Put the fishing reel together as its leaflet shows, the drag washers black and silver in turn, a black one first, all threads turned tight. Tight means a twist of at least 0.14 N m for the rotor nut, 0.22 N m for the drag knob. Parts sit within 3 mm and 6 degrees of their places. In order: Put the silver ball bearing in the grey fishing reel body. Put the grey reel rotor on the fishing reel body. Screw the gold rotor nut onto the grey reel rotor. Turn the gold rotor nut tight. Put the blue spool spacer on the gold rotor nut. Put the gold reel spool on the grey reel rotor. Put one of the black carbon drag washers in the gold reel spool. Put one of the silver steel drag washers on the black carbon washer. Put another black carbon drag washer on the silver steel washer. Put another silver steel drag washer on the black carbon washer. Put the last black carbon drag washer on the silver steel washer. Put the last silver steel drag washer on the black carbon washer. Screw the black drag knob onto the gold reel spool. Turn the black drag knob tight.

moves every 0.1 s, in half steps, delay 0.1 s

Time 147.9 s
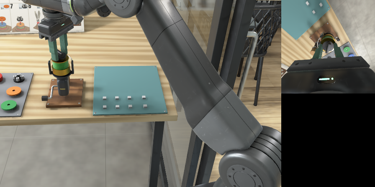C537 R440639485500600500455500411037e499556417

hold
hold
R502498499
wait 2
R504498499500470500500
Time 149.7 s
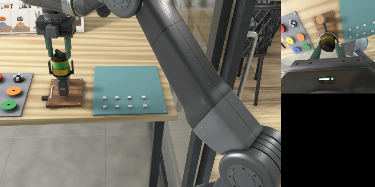C537 R440639485500600500600500500047e499556417

R504496499500388500500
R502496499500388500500
R501498497500390500500
R501500497500390500500
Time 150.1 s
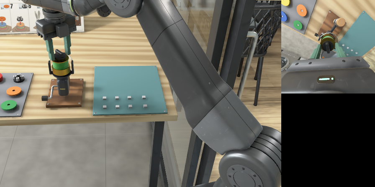C537 R440639485500600500568500574047e499556417

R504498499500388500500
R504498499500388500500
R504498499500388500500
R502498499500388500500
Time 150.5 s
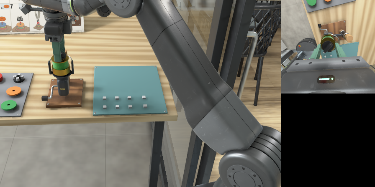C537 R440639485500600500491500600047e499556417

R502498499500390500500
R504498499500390500500
R503498497500388500500
R501496497500388500500
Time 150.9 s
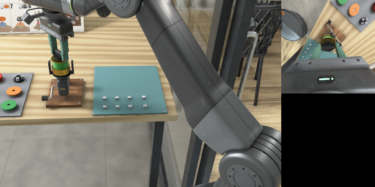C537 R440639485500600500421500561047e499557417

R502498499501392502500
R502498499501406502500
R504498499500426500500
R504498499500458500500
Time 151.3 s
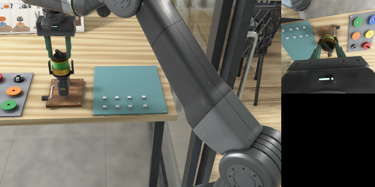C537 R440639485500600500401500488047e499556417

hold
R502496499500498500500
R501496497500500500486
hold
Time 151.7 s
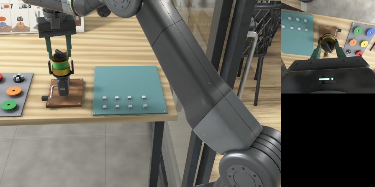C537 R440639485500600500405500469047e499557417

R504498499
hold
hold
hold
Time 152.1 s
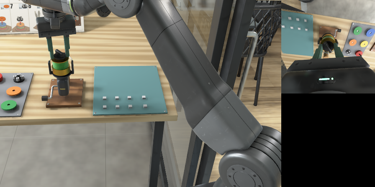C537 R440639485500600500405500469037e499557417

R504498499500504500500
R504498499500528500495
R504498499500558500500
R504498499500586500500
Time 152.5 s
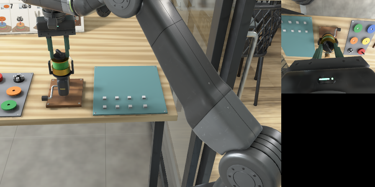C537 R440639485500600500401500483037e499557417

R504498499502602499500
R502498499502610499500
R502498499500612500500
R502498499500612500500
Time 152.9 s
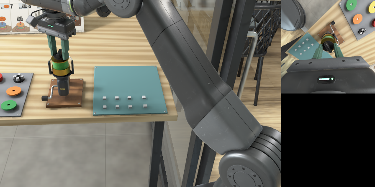C537 R440639485500600500417500556037e499556417

R502498499500610500500
R502498499500610500500
R502498499501612502500
R502498499501612502500
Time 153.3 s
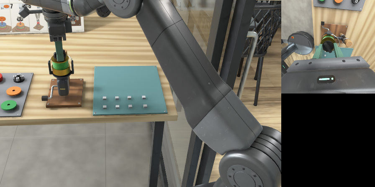C537 R440639485500600500474500597037e499557417

R502498499500612500500
R502498499500612500500
R502498499500612500500
R502498499500612500500
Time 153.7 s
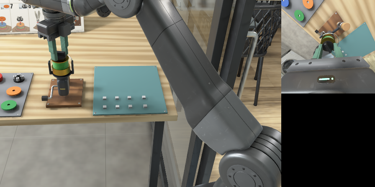C537 R440639485500600500563500578037e499557417

R502498499500612500500
R502498499502612499500
R502498499502612499500
R502498499500612500500
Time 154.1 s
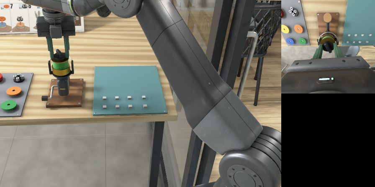C537 R440639485500600500600500506037e499557417

R502498499500610500500
R502498499500610500500
R502500499500612500500
R502500499500612500500
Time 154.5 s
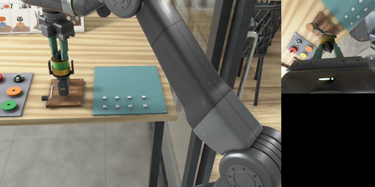C537 R440639485500600500579500439037e499557417

R502500499500612500500
R504500499500612500500
R504500499500610500500
R504500499500594500500
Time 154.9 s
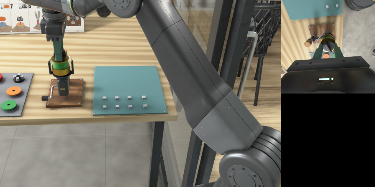C537 R440639485500600500498500400037e499557417

R502498499500574500510
R502498499500542500500
hold
hold
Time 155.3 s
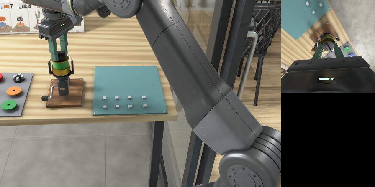C537 R440639485500600500454500411047e499557417

hold
hold
R504496499500472500500
R504498499500440500500
R504498499500414500500
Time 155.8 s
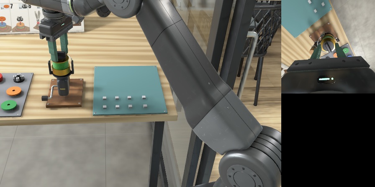C537 R440639485500600500468500405047e499557417

R502498499501398502500
R502498499501390502500
R504498499500388500500
R503498497500388500500
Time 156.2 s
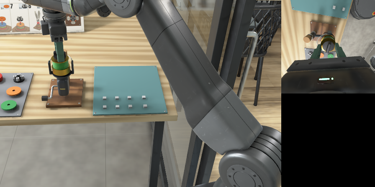C537 R440639485500600500541500409047e499556417

R501498497500390500500
R502498499500390500500
R504498499500388500500
R504498499500388500500
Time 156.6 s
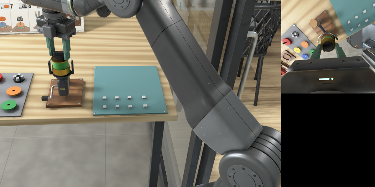C537 R440639485500600500595500469047e499557417

R504496499500388500500
R502498499500388500500
R502498499500390500500
R502498499500390500500
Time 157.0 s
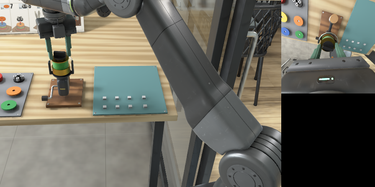C537 R440639485500600500587500549047e499556417

R503498497500388500500
R503498497500388500500
R504498499500388500500
R502498499500388500500
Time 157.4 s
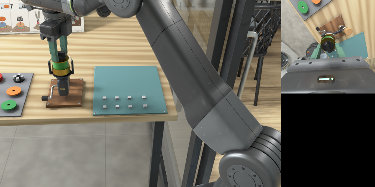C537 R440639485500600500522500597047e499556417

R502498499500388500500
R502498499500390500500
R504498499500390500500
R504498499501388502500
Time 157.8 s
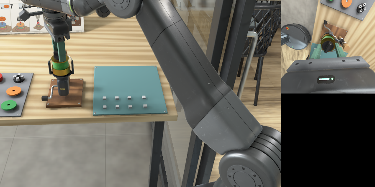C537 R440639485500600500443500582047e499557417

R504496499501388502500
R504496499500388500500
R501498497500392500500
R501500497500406500500
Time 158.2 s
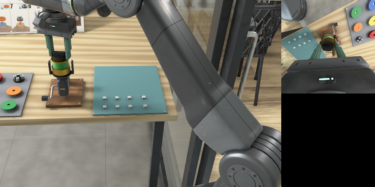C537 R440639485500600500401500514047e499556417

R502498499500426500500
R504498499500458500500
hold
hold
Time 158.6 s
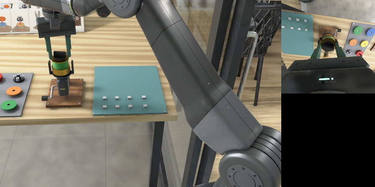C537 R440639485500600500405500469047e499557417

R502498499500500500487
hold
hold
hold
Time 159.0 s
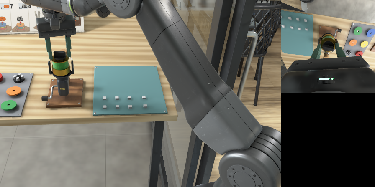C537 R440640485500600500405500469045e499557417

hold
hold
R504496499501506502493
R504496499501530502504
R504496499501558502500
